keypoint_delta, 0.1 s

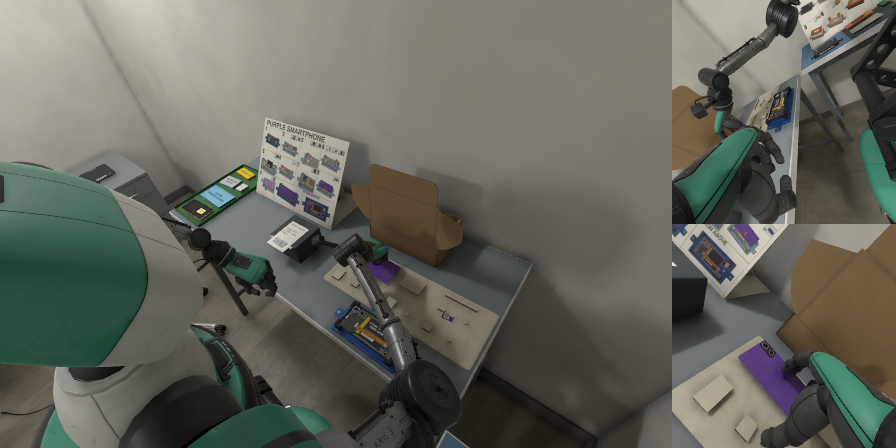R -7 725 588, 0 100 1, 46 -1 89, 83, tips 15 -2 124, 24 96 125, 7 96 125, -10 40 66, -21 39 60. L -289 688 496, 13 99 -4, -95 13 27, 8, tips 17 -31 106, 18 -63 107, 6 -44 74, -10 -40 66, -21 -39 60. Base. Camera 760, -9 67 73, 99 14 0

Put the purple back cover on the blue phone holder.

R506503523486501504520500493t500500500i500500500m500500500r500500499l500500499 L500500500496501501504500499t500500501i500500500m500500500r500500500l501500500 B500500500
